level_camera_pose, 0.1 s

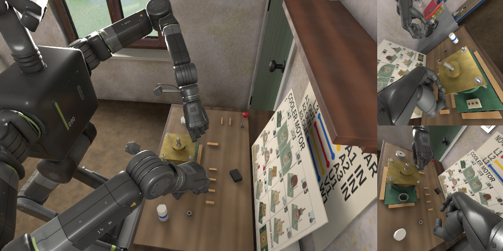R -19 580 339, -1 100 0, 75 1 66, 9, tips 18 30 106, 18 64 108, 6 43 74, -10 40 66, -21 39 60. L 2 640 588, 13 99 2, -16 0 99, 3, tips 18 -34 106, 20 -58 108, 7 -45 62, -10 -42 56, -22 -41 51. Base. Camera 744, -2 70 71, 100 3 0
R495645335499600500575501566009t500500500i500500500m500500500r500500500l500500500 L500660397513599502484500599003t500500500i500500500m500500500r500500500l500500500 B500500500

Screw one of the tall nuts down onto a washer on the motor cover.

R495645335499600499575501566009 L500660397512599498516500599000t501495496i501508496m500501500r500501501
